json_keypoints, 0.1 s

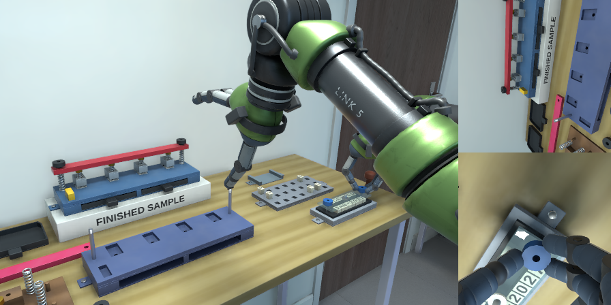R 573 -290 54, -1 0 -100, -77 -64 1, 15, tips 0 -17 144, 12 15 146, -12 15 146. L 520 221 290, 83 0 -55, -55 0 -83, 126, tips 0 75 145, 12 -74 147, -12 -74 147. Base. Camera 42 534 471, 77 -54 -34, -57 -82 2
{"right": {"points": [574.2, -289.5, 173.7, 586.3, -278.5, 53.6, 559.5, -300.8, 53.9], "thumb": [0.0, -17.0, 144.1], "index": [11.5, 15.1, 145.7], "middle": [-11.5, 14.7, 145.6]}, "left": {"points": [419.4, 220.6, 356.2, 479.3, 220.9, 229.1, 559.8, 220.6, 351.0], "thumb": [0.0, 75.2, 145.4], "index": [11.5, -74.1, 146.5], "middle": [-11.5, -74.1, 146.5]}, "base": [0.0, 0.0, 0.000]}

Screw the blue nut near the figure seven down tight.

{"right": {"points": [572.9, -290.3, 174.0, 582.9, -288.5, 54.0, 563.1, -291.3, 54.0], "thumb": [0.0, -2.9, 138.3], "index": [11.5, 3.7, 141.6], "middle": [-11.5, 4.2, 141.6]}, "left": {"points": [419.3, 220.4, 356.4, 479.0, 220.7, 229.3, 559.7, 220.3, 351.1]}, "base": [-0.2, -0.1, 0.000]}
